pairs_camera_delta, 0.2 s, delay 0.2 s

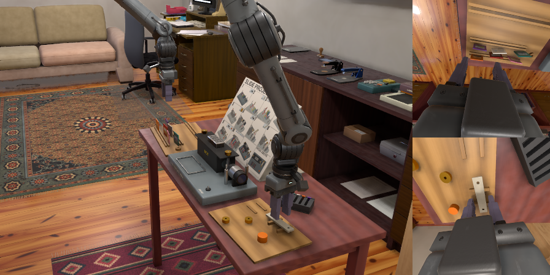R 215 215 1200, -1 92 39, 84 -20 50, 33. L -173 -181 1834, -1 92 39, 29 37 -88, 59. Base. Camera 718, 1 -92 -39

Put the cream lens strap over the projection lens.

R: position x=+0 y=+2 z=+1 rotation rx=+0.1 ry=+0.6 rz=+0.2 | L: position x=+0 y=+0 z=+0 | base forward=+0 left=+0 turn_left=+0.0
